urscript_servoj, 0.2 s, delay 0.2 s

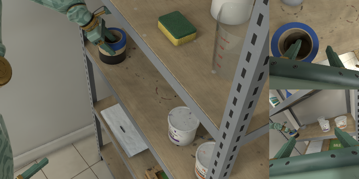R joints 53 44 -42 142 65 -46 -135, 398 -12 1203, 42 91 -7, 89 -42 -18, 110. L joints 51 127 -74 111 -80 31 -6, 301 643 1041, 53 17 -83, 31 -95 1, 71. Torso joints 342. Camera 700 -371 2036, -19 62 -76, 96 28 -1
servoj([0.9230, 0.7592, -0.7374, 2.4737, 1.1309, -0.7971, -2.3490]) # right
rq_move(0) # right
servoj([0.8849, 2.2195, -1.2850, 1.9415, -1.4044, 0.5421, -0.1003]) # left
rq_move(91) # left
set_torso([0.342])

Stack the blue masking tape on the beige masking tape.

servoj([0.9219, 0.7612, -0.7360, 2.4758, 1.1309, -0.7963, -2.3487]) # right
servoj([0.9117, 2.2766, -1.2808, 1.9749, -1.3716, 0.5767, -0.1463]) # left
